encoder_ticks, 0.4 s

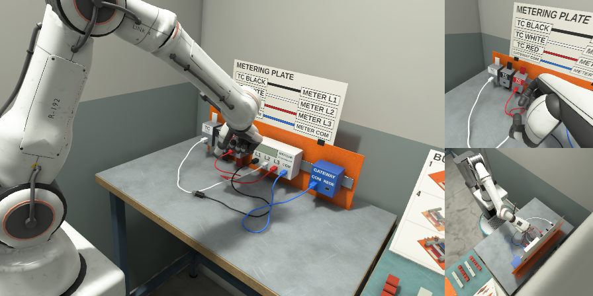R joints 13 16 112 53 41 -70, 662 28 139, -1 42 -91, 100 9 4, 10, tips 25 44 155, 25 89 156, 9 61 106, -14 57 94, -31 55 85. Torso joints 513. Base. Camera -101 -543 596, 72 55 -42, 63 -77 8
2199,2230,3318,2651,2513,1256,10,25,44,155,25,89,156,9,61,106,-14,57,94,-31,55,85,513,0,0,2048

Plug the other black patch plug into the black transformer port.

2227,2284,3360,2638,2628,1026,10,25,44,154,25,89,156,9,62,106,-14,57,94,-30,55,85,513,0,0,2048
